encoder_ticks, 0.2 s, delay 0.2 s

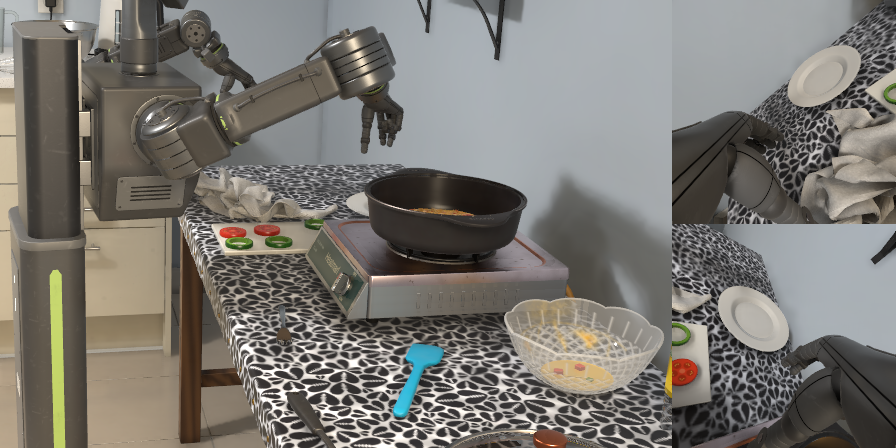R joints 121 26 -108 103 -88 52 -137, 514 15 235, 0 -1 -100, 79 62 -1, 78, tips 13 -6 105, 20 85 106, 5 84 105, -8 34 55, -18 32 49. L joints -61 72 88 126 86 -81 18, 364 437 225, 0 0 -100, -100 0 0, 81, tips 13 10 103, 18 -89 104, 3 -90 105, -11 -90 102, -24 -88 86. Torso joints 605. Base. Camera -325 -1831 682, 37 88 -29, 93 -37 5
3424,2342,819,3218,1044,2637,485,78,13,-6,105,20,85,106,5,84,105,-8,34,55,-18,32,49,1358,2867,3048,3483,3031,1127,2256,81,13,10,103,18,-89,104,3,-90,105,-11,-90,102,-24,-88,86,605,0,0,2048

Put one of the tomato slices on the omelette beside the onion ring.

3339,2201,802,3182,963,2551,518,78,13,-6,105,20,85,106,5,85,105,-8,34,55,-17,32,49,1357,2866,3046,3484,3030,1128,2257,81,13,10,103,18,-89,104,3,-90,105,-11,-90,102,-24,-88,86,606,0,0,2048
